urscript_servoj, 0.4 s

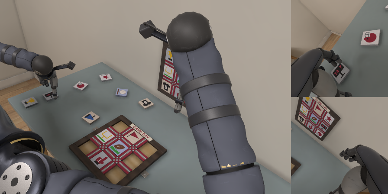R joints 119 71 -74 117 -89 98 -135, 436 -312 377, 0 0 -100, 100 0 0, 96, tips 15 -12 123, 21 106 124, 4 106 125, -13 107 122, -28 104 102. L joints 74 67 -89 133 46 -106 123, 416 330 65, 0 0 -100, -50 -86 0, 72, tips 14 -3 125, 24 -90 125, 6 -90 125, -10 -40 66, -21 -39 60. Torso joints 634. Camera 9 -491 721, 63 47 -62, 64 -77 7
servoj([2.0706, 1.2476, -1.2959, 2.0451, -1.5492, 1.7131, -2.3487]) # right
rq_move(0) # right
set_thumb([0.015, -0.012, 0.123]) # right
set_index([0.021, 0.106, 0.124]) # right
set_middle([0.004, 0.106, 0.125]) # right
set_ring([-0.013, 0.107, 0.122]) # right
set_little([-0.028, 0.104, 0.102]) # right
servoj([1.2908, 1.1767, -1.5467, 2.3246, 0.8033, -1.8478, 2.1514]) # left
rq_move(63) # left
set_thumb([0.014, -0.003, 0.125]) # left
set_index([0.024, -0.090, 0.125]) # left
set_middle([0.006, -0.090, 0.125]) # left
set_ring([-0.010, -0.040, 0.066]) # left
set_little([-0.021, -0.039, 0.060]) # left
set_torso([0.634])

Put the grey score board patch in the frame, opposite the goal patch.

servoj([2.0695, 1.2487, -1.2965, 2.0459, -1.5502, 1.7120, -2.3493]) # right
servoj([1.2443, 1.2005, -1.5268, 2.1723, 0.8849, -1.9007, 2.3542]) # left
set_thumb([0.015, -0.003, 0.125]) # left
set_ring([-0.010, -0.041, 0.065]) # left
set_little([-0.021, -0.039, 0.059]) # left
